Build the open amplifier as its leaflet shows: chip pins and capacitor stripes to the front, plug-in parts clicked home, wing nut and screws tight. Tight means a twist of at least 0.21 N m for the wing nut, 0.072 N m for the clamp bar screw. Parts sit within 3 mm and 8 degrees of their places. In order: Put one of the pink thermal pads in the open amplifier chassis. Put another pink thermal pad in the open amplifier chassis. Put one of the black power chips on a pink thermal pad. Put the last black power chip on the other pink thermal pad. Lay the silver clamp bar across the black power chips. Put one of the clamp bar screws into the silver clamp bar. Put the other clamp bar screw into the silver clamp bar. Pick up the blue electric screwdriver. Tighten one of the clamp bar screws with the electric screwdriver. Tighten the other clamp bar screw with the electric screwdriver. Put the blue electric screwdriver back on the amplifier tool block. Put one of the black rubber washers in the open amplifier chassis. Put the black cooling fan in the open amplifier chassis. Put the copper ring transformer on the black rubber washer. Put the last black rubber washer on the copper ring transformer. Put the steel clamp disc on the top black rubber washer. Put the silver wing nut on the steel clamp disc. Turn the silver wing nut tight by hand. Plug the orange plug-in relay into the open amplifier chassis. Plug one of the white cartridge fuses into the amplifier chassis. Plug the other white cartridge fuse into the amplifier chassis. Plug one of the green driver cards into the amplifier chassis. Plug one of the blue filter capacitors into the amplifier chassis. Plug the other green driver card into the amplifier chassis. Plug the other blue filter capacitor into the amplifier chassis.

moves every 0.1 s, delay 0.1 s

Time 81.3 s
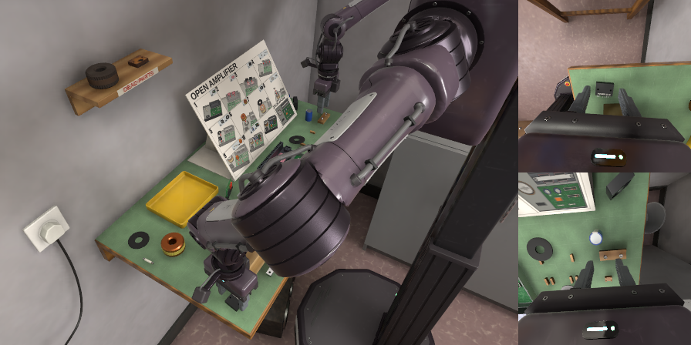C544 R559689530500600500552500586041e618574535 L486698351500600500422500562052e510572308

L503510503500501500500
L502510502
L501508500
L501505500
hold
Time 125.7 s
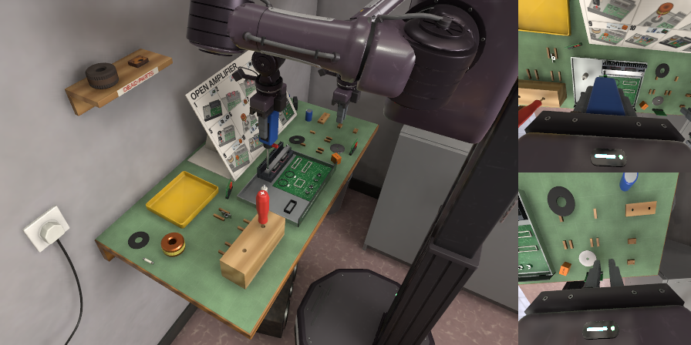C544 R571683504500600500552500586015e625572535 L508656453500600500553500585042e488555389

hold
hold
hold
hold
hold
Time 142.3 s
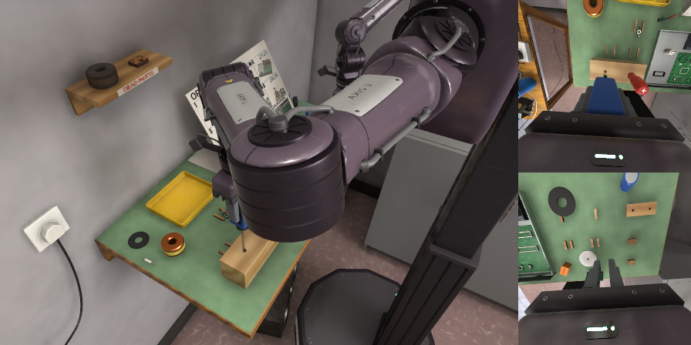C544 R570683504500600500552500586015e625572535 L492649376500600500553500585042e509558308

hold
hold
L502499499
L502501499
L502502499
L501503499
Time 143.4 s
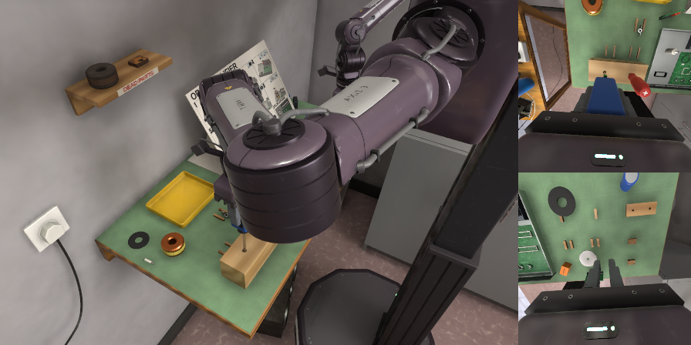C544 R570683504500600500552500586015e625572535 L492653376500600500553500585042e508559308

hold
L501509500
L501520500
L501525500
Re498500500 L501523500e494508506
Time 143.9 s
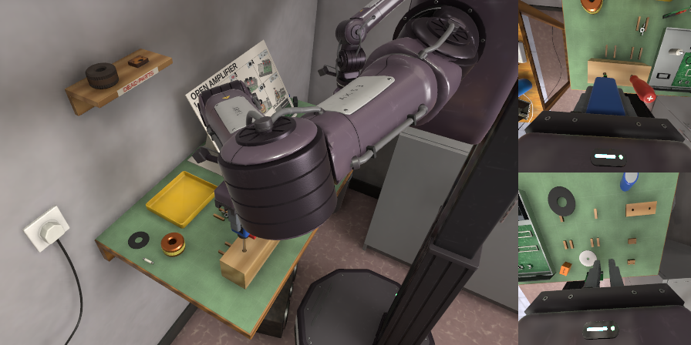C544 R570683504500600500552500586015e625572535 L492659376500600500553500585042e507560310

L502517499
L502511499
L502505500
hold
hold
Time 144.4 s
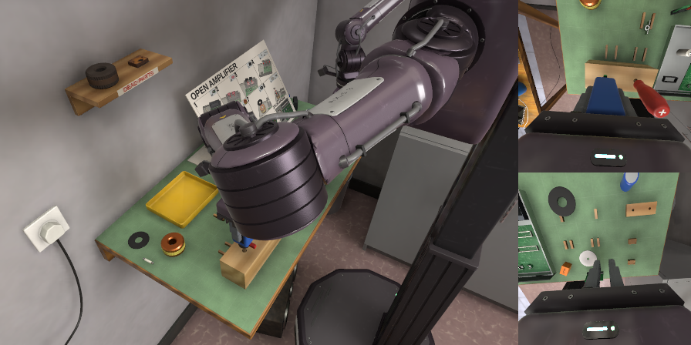C544 R570683503500600500552500586015e625572535 L492666376500600500553500585042e505562312

R501488500500506500500 L501499500500500500516
R501475500500514500500
R501464499500524500500
R501458499500534500500
R500457500500540500500 L501499499
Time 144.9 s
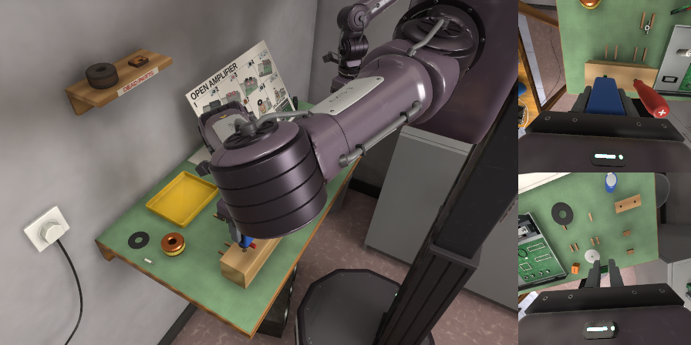C544 R570671503500600500573500568015e629569535 L492666376500600500553500585054e505562312

R499459502500543500500 L501497499
R497461505500543499500 L501489499
R495464508500543499500 L501478500
R491468513500543500500 L500464500500499500500
R488472517500543500500e494490501 L499455501500496500500e504498496
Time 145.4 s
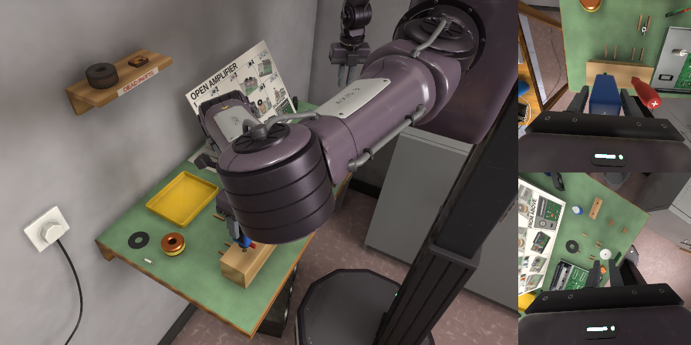C544 R568650506500600500600500494015e634564534 L492660376500600500553500585058e507562310

R485477523500543499500e493493502 L494455505500486499500e499493501
R481484527500542499500 L488462510500475499500
R478492530500542499500e482482502 L479475518499468500500
R475496533500542500500e480476502 L473489522499464499500e475487525
R474498536500541500500e478477501 L467497518500462499500e478487526
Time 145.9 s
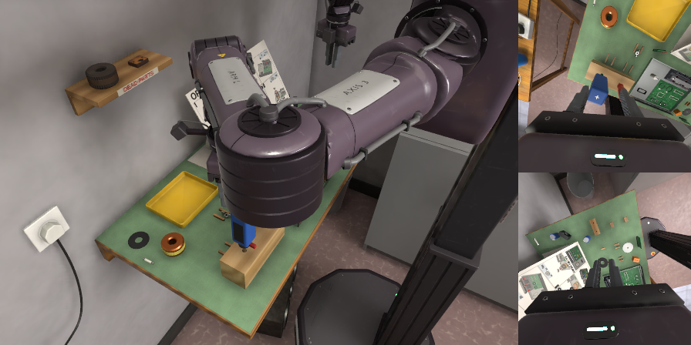C544 R558640521500600500564500423015e629558535 L485640382500600500515500599058e505558312

R475500537501537500500e476484500 L464499510500462500500e483491520
R478500533501524501500e476492500 L464499497500464501500e492496510
R481501528501512501500 L466499485500467501500
R487505519 L469499479500477501500
R493507511 L474502480500488500500
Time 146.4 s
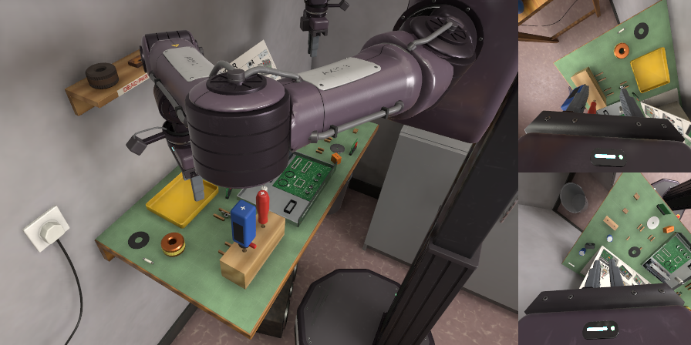C544 R546641540500600500521500402015e618551535 L465640383500600500450500587058e499554320

R497505504500500500500 L483506486
R500502501 L492509493
L498506498500500501500
hold
hold
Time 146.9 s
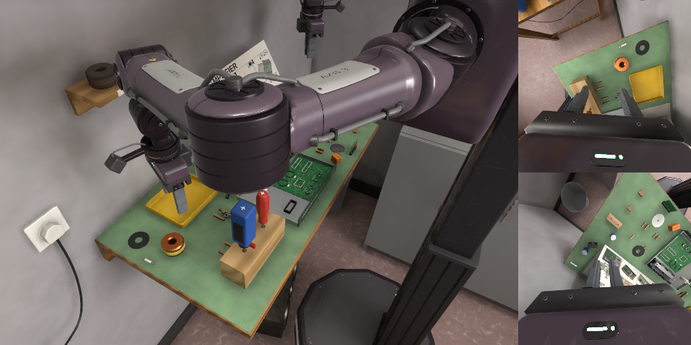C544 R544643542500600500521500402015e615552535 L458643378500600500444500583058e499555319

L501499499
hold
hold
hold
R501499500 L501499499
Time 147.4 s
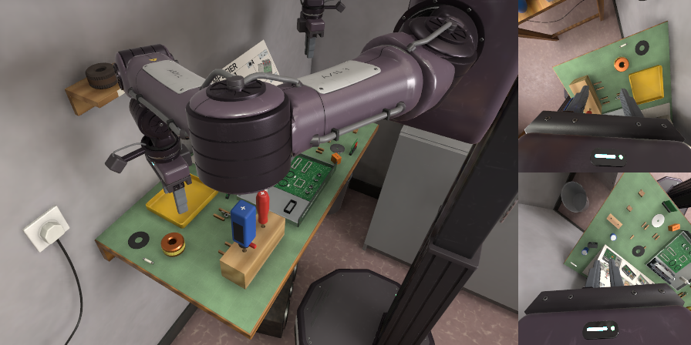C544 R544643542500600500521500402015e615552535 L458643378500600500444500583058e499555319

R502499500
hold
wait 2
R501501500 L501501499
R501506500e496505500 L501505499e497504504
R501512500e496511500 L501512500e497510504
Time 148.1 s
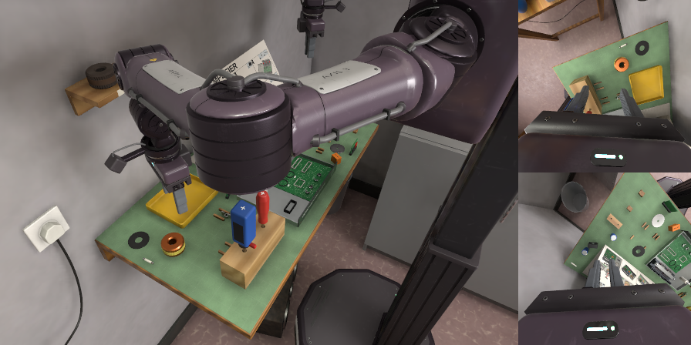C544 R544644542500600500521500402015e615552536 L458643378500600500444500583058e499556319

R501517499e496516500 L501517500e497515504
R501519499e496517500 L501519500e498517503
R501519500e496518500 L502519500e498517503
R501517500e497517500 L502517499e498516503
R502515500e497516500 L501515499e498516503
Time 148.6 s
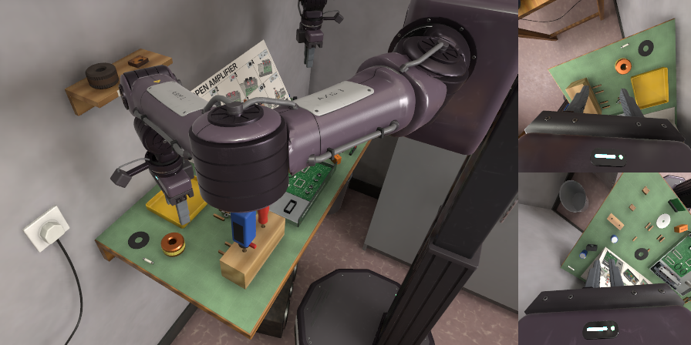C544 R544653542500600500521500402015e614560536 L458653378500600500444500583058e498563320

R501513499e497515500 L501513500e498515503
R501514499e496515500 L502514500e498514504
R501516500e496516500 L501516500e498516503
R501515500e497516500 L501515499e498516503
R501515500e497515500 L501515499e498515503
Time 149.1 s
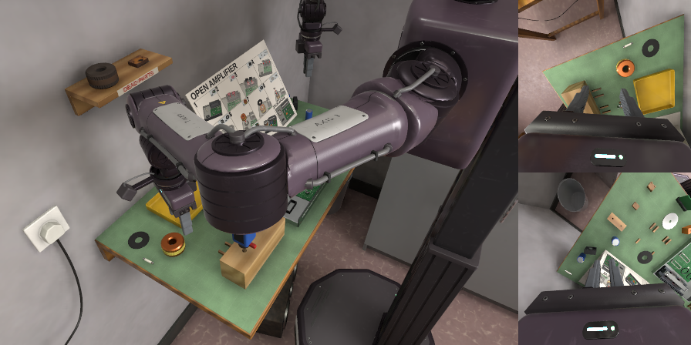C544 R544662542500600500521500402015e614569536 L458662378500600500444500583058e498572320

R501514499e497515500 L501514500e498515503
R501514499e497516500 L501514500e498516503
R501515500e497516500 L501514500e498516503
R501515500e497516500 L501515499e498516503
R501514499e497515500 L501515499e498515503
